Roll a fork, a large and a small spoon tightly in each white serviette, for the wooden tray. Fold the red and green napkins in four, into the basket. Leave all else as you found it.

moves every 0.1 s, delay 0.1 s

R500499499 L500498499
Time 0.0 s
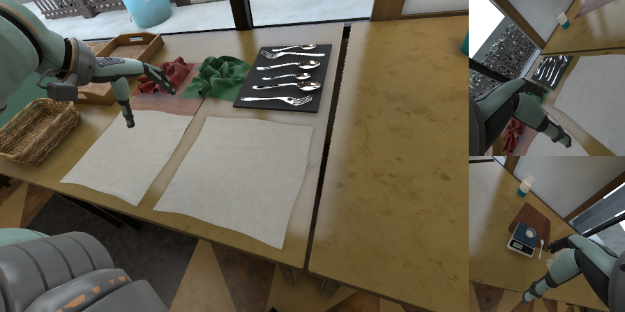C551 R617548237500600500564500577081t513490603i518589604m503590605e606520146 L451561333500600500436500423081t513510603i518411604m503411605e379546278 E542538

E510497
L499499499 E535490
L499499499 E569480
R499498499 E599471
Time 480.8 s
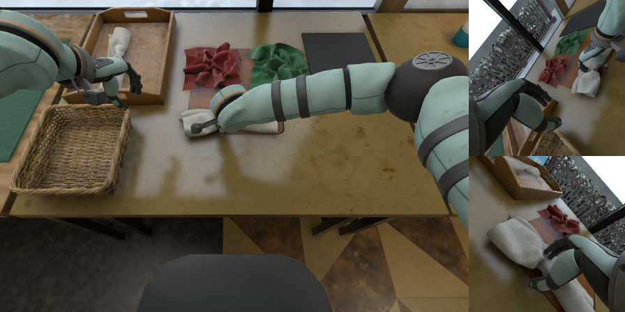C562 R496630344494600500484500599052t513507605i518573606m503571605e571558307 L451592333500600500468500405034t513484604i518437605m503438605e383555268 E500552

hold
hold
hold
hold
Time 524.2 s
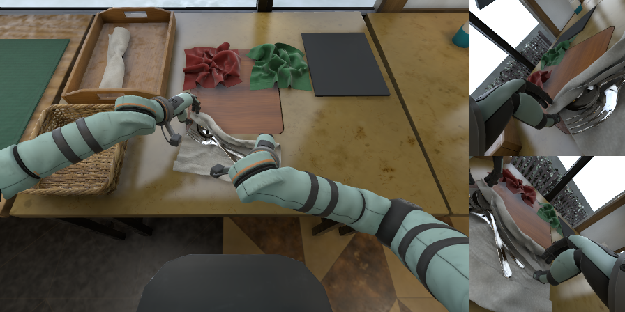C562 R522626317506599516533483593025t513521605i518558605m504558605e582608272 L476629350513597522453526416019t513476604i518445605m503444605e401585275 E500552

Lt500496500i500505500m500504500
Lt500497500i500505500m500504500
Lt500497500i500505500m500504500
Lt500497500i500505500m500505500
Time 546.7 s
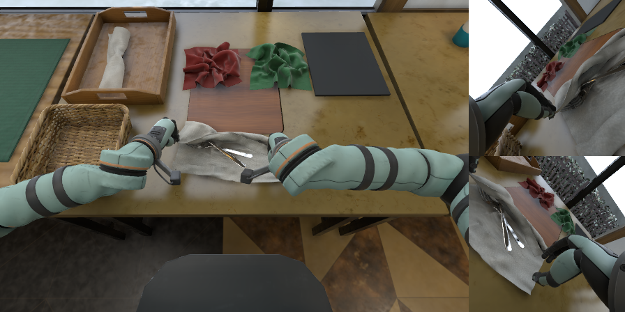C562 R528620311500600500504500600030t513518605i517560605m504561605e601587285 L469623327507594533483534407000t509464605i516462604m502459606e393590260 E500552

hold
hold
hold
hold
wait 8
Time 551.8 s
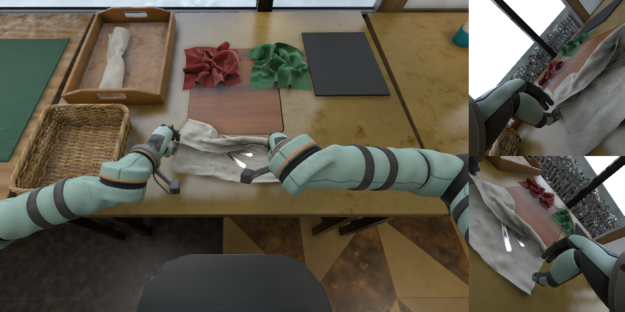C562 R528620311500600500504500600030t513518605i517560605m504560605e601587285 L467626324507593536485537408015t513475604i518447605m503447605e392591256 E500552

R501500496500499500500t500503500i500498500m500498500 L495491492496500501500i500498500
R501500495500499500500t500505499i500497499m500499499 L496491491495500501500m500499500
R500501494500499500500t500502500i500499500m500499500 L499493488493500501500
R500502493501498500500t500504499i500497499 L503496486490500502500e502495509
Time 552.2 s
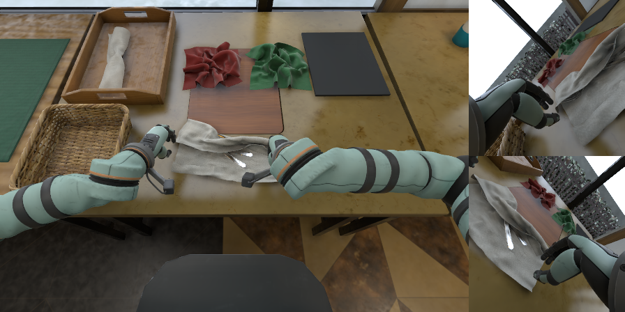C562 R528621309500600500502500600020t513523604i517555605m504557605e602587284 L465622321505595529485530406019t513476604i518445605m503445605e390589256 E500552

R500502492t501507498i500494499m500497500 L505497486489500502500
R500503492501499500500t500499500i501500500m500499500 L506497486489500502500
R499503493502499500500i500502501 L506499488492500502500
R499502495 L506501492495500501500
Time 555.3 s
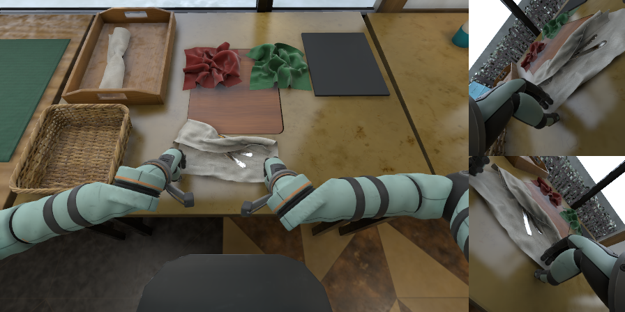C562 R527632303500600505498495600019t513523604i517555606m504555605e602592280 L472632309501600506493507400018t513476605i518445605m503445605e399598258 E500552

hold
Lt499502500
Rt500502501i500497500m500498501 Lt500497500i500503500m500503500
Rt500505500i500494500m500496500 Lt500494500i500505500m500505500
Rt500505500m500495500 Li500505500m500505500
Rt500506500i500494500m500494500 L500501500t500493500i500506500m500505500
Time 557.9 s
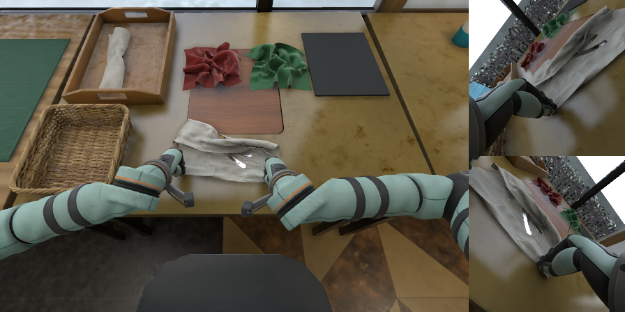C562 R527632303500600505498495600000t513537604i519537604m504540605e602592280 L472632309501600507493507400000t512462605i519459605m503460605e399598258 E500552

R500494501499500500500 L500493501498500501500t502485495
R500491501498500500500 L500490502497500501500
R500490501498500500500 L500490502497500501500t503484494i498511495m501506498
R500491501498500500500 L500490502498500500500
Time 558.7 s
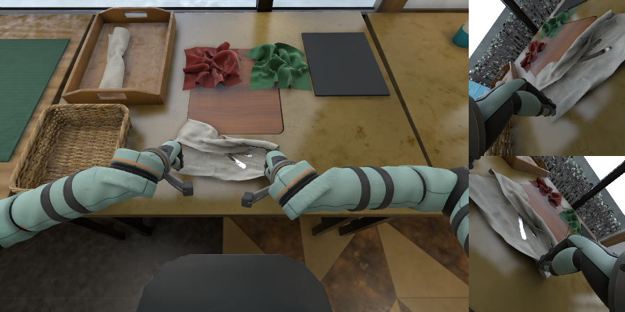C562 R527627304500600500498500600000t513540603i520538604m503542606e602591281 L472627310500600500493500400000t512464605i518458606m504459606e400597262 E500552

R500499499 Lt501499499
hold
hold
Lt501497499
R500500500 Lm500500499
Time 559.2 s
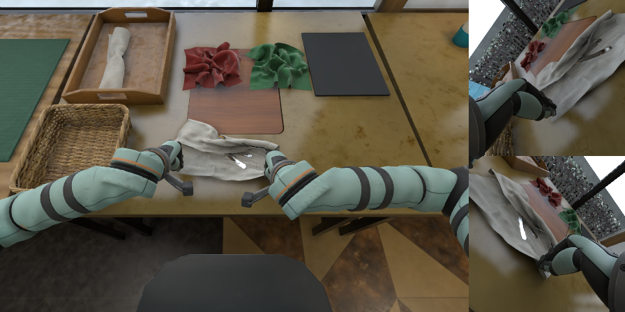C562 R527627304500600500498500600000t513540603i520538604m503542606e602591281 L472627310499600500493500400000t512465605i518458605m504459606e400597262 E500552

hold
hold
hold
hold
hold
Lt500497499
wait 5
Lt500498499
hold
hold
Lt500497499
Lm500501500
hold
hold
hold
hold
Li501500500
hold
Lt500498499
Lt500499499i500499500m499500500
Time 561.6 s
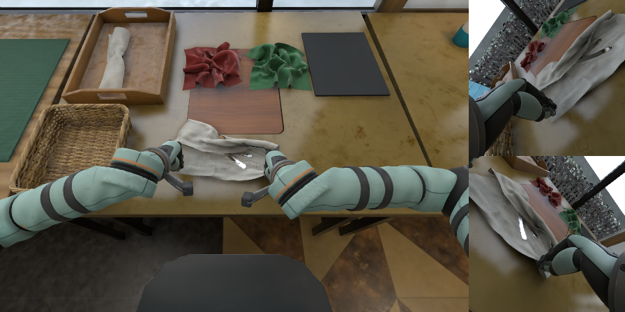C562 R527628305500600500498500600000t513540603i520538604m503542606e602591281 L472627310499600500493500400000t512465604i519458605m504459605e400597262 E500552

hold
Lt500498499
Lt500497499i500499500
Li500499500m501500500
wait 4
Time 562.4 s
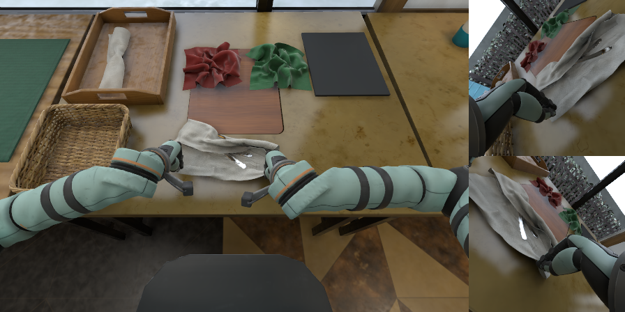C562 R527628305500600500498500600000t513540603i520538604m503542606e602591281 L472627310499600500493500400000t511465604i518460605m504459605e400597262 E500552

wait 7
L503499499i501498500
L505500499501501500500t500502499i501493501m500496500
L505500499t500512500i502485502m500492500
L505500499501501499500t500518500i501479502m500480502
L505500499502500499500t500516500i501482500m500485500
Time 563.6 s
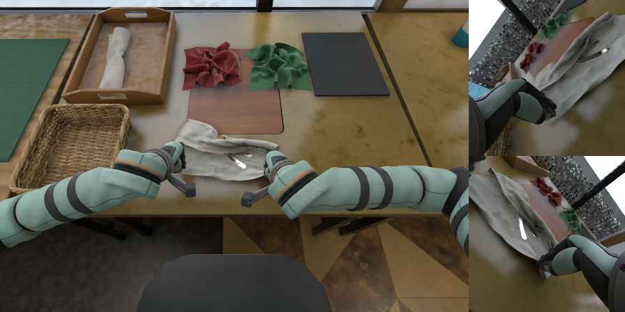C562 R527628305500600500498500600000t513540603i520538604m503542606e602591281 L473628310500600501492501400005t511471604i519453607m504454605e402598262 E500552

L505500498502500500500i499489498m500490500
L506500498t501503500i499495498
L505500499501501500500i499499499
L504502499m500499500
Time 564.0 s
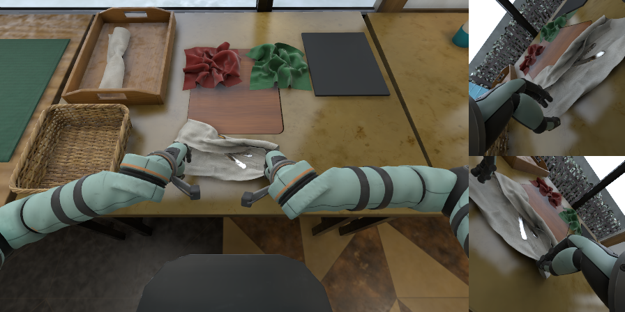C562 R527628305500600500498500600000t513540603i520538604m503542606e602591281 L476628310500600503491503400031t512483604i519439606m504441605e404599262 E500552

L502504499
L502504499i499500500
L502504499
L501504499t501499501i499501500
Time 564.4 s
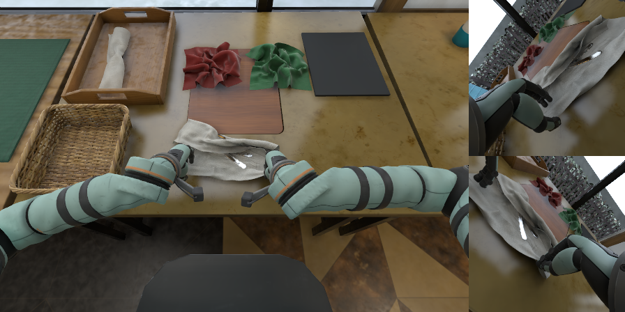C562 R527628305500600500498500600000t513540603i520538604m503542606e602591281 L477630310500600504491504401031t512483604i518439605m504440605e404600262 E500552

L501504500
L501502500
Lt500499500
hold
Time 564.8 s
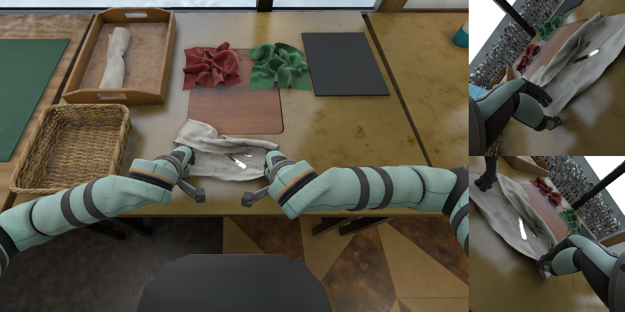C562 R527628305500600501498499600000t513540603i520538604m503542606e602591281 L477632310500600504491504401030t512482605i518440605m504440605e404600261 E500552

hold
hold
R500498499 L500500499
hold
L500501499t501499500
hold
Lt501499500
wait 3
Lt501496500i500504500m500504500
Lt501495500i500505500m500505500
Li500505500m500505500
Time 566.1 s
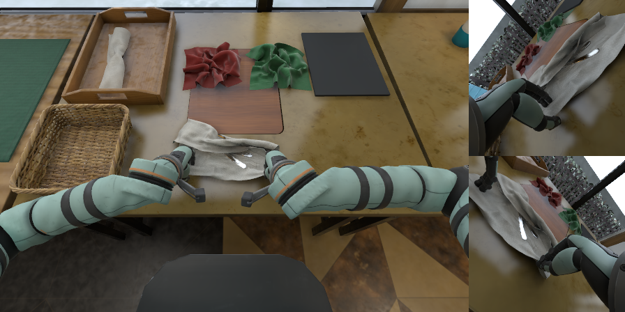C562 R527628305500600501498499600000t513540603i520538604m503542606e602591281 L477632310500600503491503401027t512481605i518442605m504442606e404600262 E500552

Lt501494500i500505500m500506500
Li500505500m500506500
Lt501493500i500505500m500506500
Lt501492500i500506500m500506500
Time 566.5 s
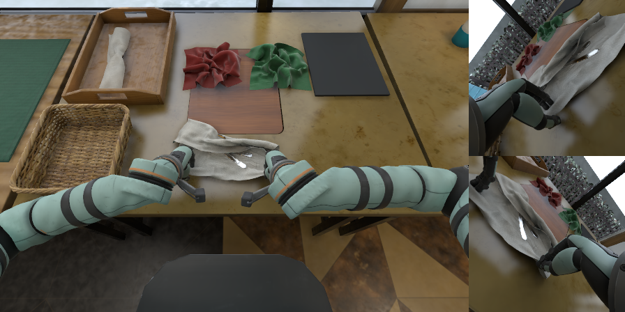C562 R527628305500600501498499600000t513540603i520538604m503542606e602591282 L477632310500600503490503401020t512480605i518448606m504449606e404600262 E500552

Lt501491499i500506500m500506500
Lt501489499i500506500m500506500
L500501500t501489499i500506500m500506500
Li500506499m500506499
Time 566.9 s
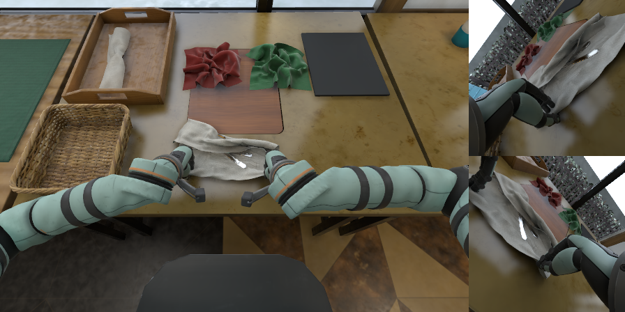C562 R527628305500600501498499600000t513540603i520538604m503542606e602591282 L477632310500600503491503401009t512476606i518454606m504456606e404600262 E500552

Lt500491499i500507498m500506499
Lt500491499
Lt500491499
L500501500t500491499
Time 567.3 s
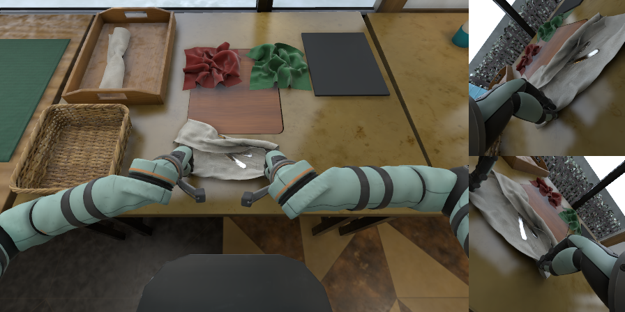C562 R527628305500600501498499600000t513540603i520538604m503542606e602591282 L477632310500600504491504401000t513471606i518460605m504461606e404600262 E500552

Lt500492498i500501500
Lt501486495i499505498m500504498
Lt502481493i498509496m500506497
Lt502480493i498510496
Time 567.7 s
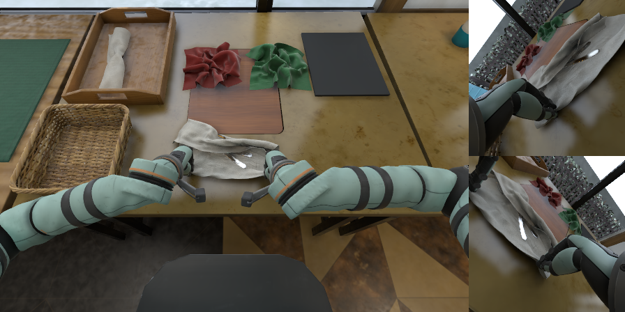C562 R527628305500600501498499600000t513540603i520538604m503542606e602591282 L477632310500600504491504401000t512469606i518460605m503461606e404601262 E500552

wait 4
L499502499
hold
hold
L499501499
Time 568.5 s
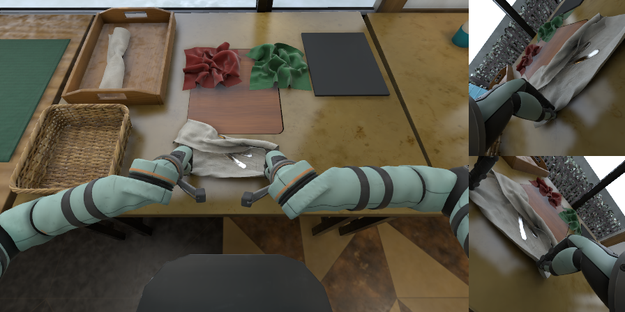C562 R527628305500600501498499600000t513540603i520538604m503542606e602591281 L477632310500600504491504401000t510469606i515459605m502462605e404601261 E500552

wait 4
L499498500
L499494501499499500500
L499491501498499500500
L500489501498499500500
L500489501
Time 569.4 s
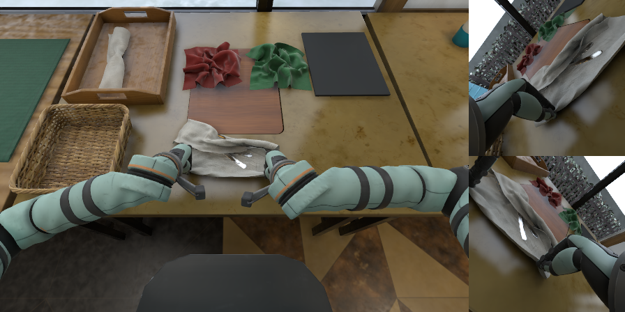C562 R527628305500600500498500600000t513540603i520538604m503542606e602591281 L477630310500600502492502400000t510469606i515459605m502462605e405600263 E500552

L500491501499499500500
L499494501
hold
L500498499500500501500
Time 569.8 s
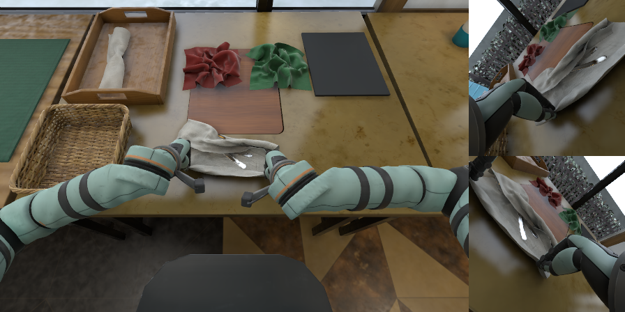C562 R527628305500600500498500600000t513540603i520538604m503542606e602591281 L477627311500600500493500400000t510469606i515459605m502462605e406600264 E500552

hold
hold
hold
Le498496503
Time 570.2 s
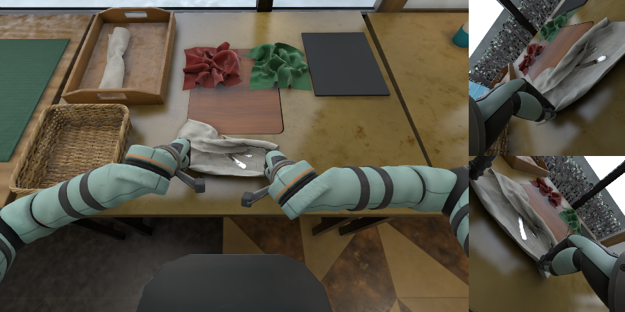C562 R527628305500600500498500600000t513540603i520538604m503542606e602591281 L477627311500600500493500400000t510469606i515459605m502462605e406600264 E500552

Le492484513
Le488472523
Le489467526
Le491465526
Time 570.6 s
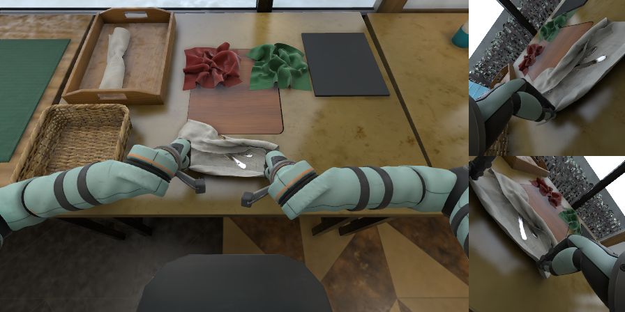C562 R527628305500600500498500600000t513540603i520538604m503542606e602591281 L477627311499600501493501400000t510469606i515459605m502462605e402590272 E500552

Le494470522
hold
hold
hold
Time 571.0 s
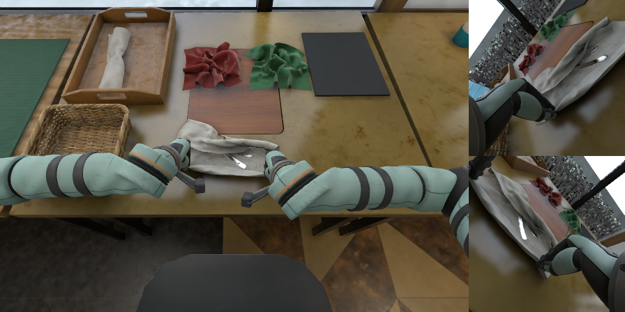C562 R527628304500600500498500600000t513540603i520538604m503542606e602591281 L477627311500600500493500400000t510469606i515459605m502462605e401583277 E500552

hold
R500497505499500500500 L500498504499500500500
R500495510498500500500 L500496510498500500500
R501494512497500500500 L499495512498500500500
R501494513 L499495511498500500500
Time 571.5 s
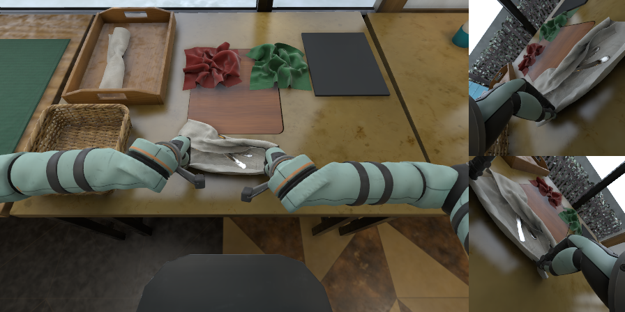C562 R527627308500600498498502600000t513540603i520538604m503542606e602588283 L477626314500600498493498400000t510469606i515459605m502462605e401581279 E500552

R500494512498500500500 L499495510498500500500
R500493512498500500500 L500494510498500500500
R501492510498501500500 L500493509497500500500
R501491508497501500500 L500491508497500500500
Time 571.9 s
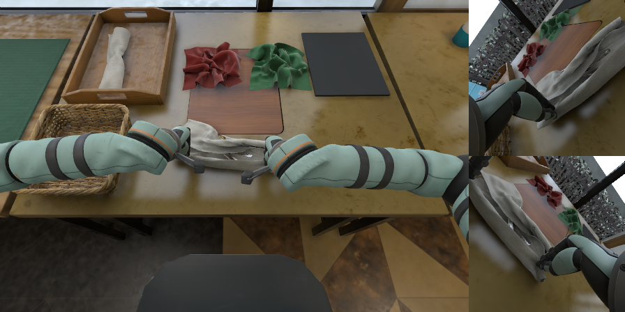C562 R527624313500600495499505600000t513540603i520538604m503542606e602585285 L476624318500600495493494400000t510469606i515459605m502462605e401578281 E500552

R500491508497501500500e499490508 L499491508498500501500
R500491507498501500500 L499491508498500501500
R500491507498501500500 L500490509497500500500
R501491508497501500500 L500490508497500500500
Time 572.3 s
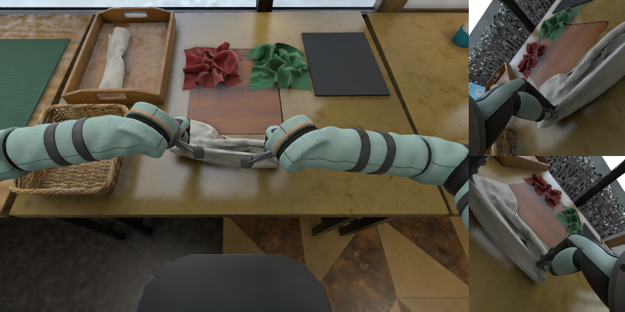C562 R527621317500600491500509600000t513540603i520538604m503542606e601582288 L476621322499600490493490401000t510469606i515459605m502462605e402575283 E500552

R501491508497501500500 L500491508498500500500
R500491507497502500500 L500491508498500500500
R500491507497502500500 L500491507497500500500
R500491507497501500500 L500491507496500501500
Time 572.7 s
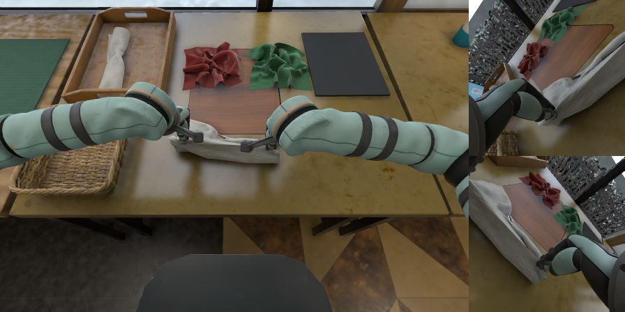C562 R527618320500599486503514599000t513540603i520538604m503542606e600578291 L476618326499599486493486401000t510469606i515459605m502462605e403572286 E500552

R500492507497501501500 L500491507497501501500
R500492507497501501500 L500491508497501500500
R501491507497501500500 L500492508497500500500
R501492506497501500500 L500491507497500500500
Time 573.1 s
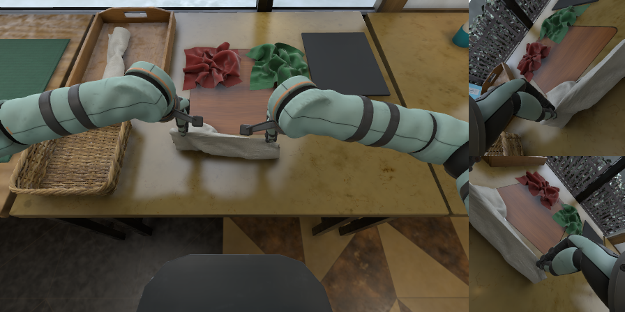C562 R527615324499598481504519598000t513540603i520538604m503542606e599575293 L476614330498598481492481402000t511469606i515459605m502462605e404569288 E500552

R500492506497501500500 L500491507497501501500
R500492506497501500500 L501491506497501501500
R500494504 L500494503498500500500
L500497501
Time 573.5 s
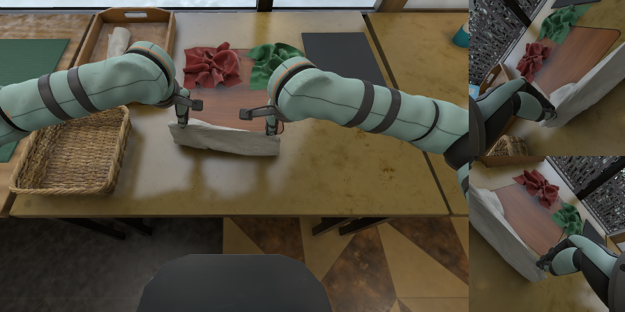C562 R527612327499597476505524597000t513540603i520538604m503542606e598573294 L476611333498597476491476403000t511469606i515459605m502462605e406566290 E500552

hold
hold
hold
hold
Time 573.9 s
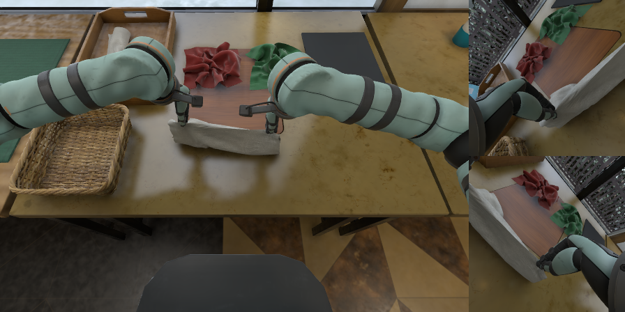C562 R527612327499597476505524597000t513540603i520538604m503542606e598573295 L476611333498597476491476403000t511469606i515459605m502462605e406566290 E500552

R501497501499501500500 L500496501500501500500
R501494503 L500493504499501500500
R500493503499501500500 L500492505
R500494503499502500500 L500493504499501500500
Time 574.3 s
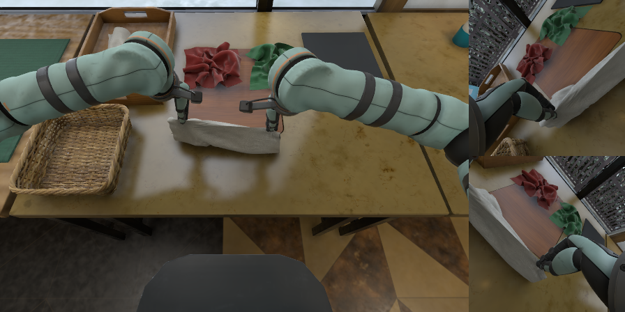C562 R527610328499597475506525597000t513540603i520538604m503542606e598572295 L476610335498597475491475404000t511469606i515459605m502462605e407565291 E500552

R500493504 L500492505
R500493504500501500500 L500492505499501501500
R500493503499501500500 L500492505
R501493503499502500500 L500492504499501500500
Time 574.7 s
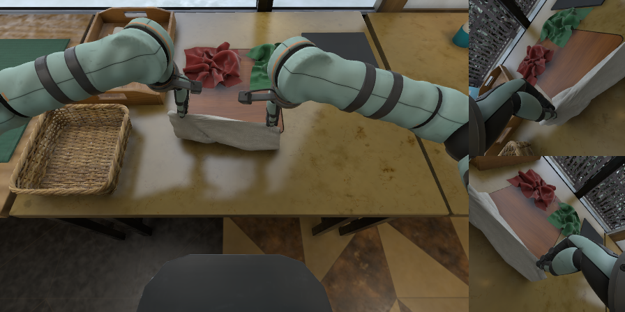C562 R527608330498596474508527596000t513540603i520538604m503542606e597569297 L476607337497596474489473404000t511469606i515459605m502462605e408563292 E500552

R501493504 L500492504
R500494503499501500500 L499492505500501500500
R500496501
L500497500
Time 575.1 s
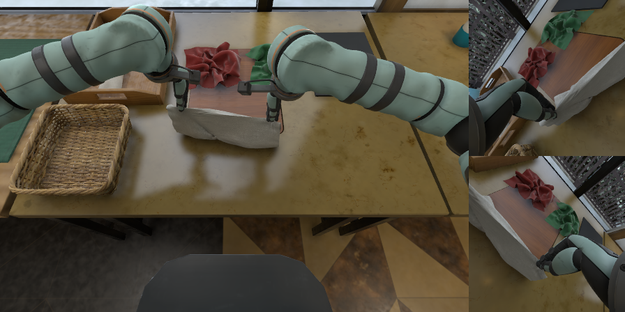C562 R527606331498596472510528596000t513540603i520538604m503542606e596568297 L476604339496596473488473405000t511469606i515459605m502462605e408562293 E500552

hold
hold
hold
hold
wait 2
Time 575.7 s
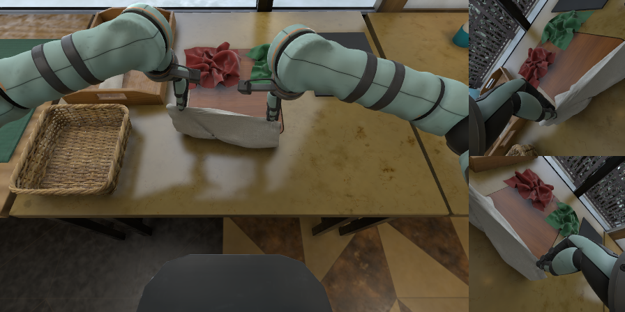C562 R527606332498596472510528596000t513540603i520538604m503542606e597568297 L476604339496596473488473405000t511469606i515459605m502462605e408562293 E500552

hold
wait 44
R500500504499501500500 L500500504498500500500
R501502509497502501500 L500502509496501501500
R501503511496502501500 L501502512496501501500
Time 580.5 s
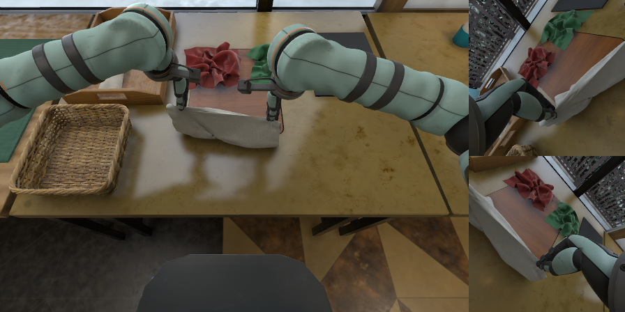C562 R527607333497596471511529595000t513540603i520538604m503542606e596568298 L476605341496596471488471405000t511469606i515459605m502462605e410562294 E500552

R501503512495501501500 L501502512496501501500
R501502511495501501500 L500502512496501501500
R501502510496502500500 L500502511496501500500
R501504510497501500500 L500503510496500500500
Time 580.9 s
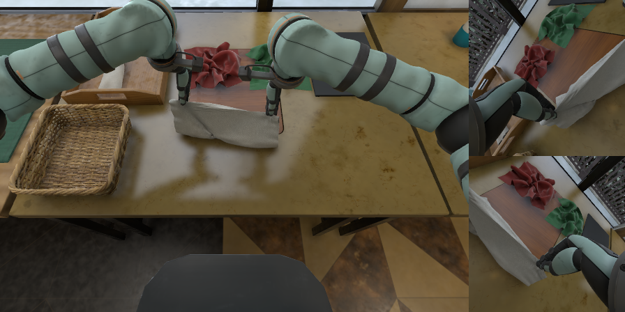C563 R527609338495593464513537592000t513540603i520538604m503542606e593568299 L476607346494593464487464408000t511469606i515459605m502462605e415562296 E500552

R500506509496500501500 L500505509496500501500
R500507509496500501500 L500506508496500501500
R501507509496500501500 L500507508496500501500
R501507509496500500500 L500507509496500501500
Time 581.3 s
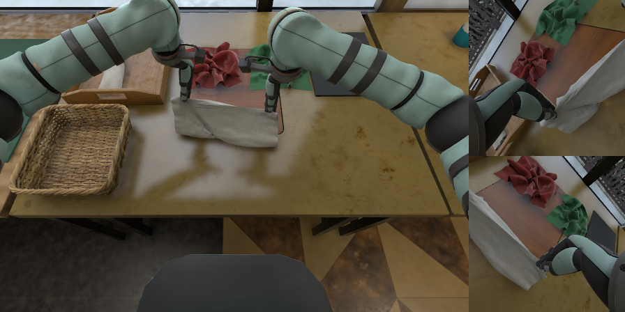C563 R527612343494590458513543590000t513540603i520538604m503542606e589570299 L476610350494590458487457410000t511469606i515459605m502462605e420563299 E500552

R501507508496500500500 L500506509496500501500
R500507507496500501500 L500507507496500501500
R500508506496500501500 L500508506496500501500
R500509505496500501500 L500509505496500501500
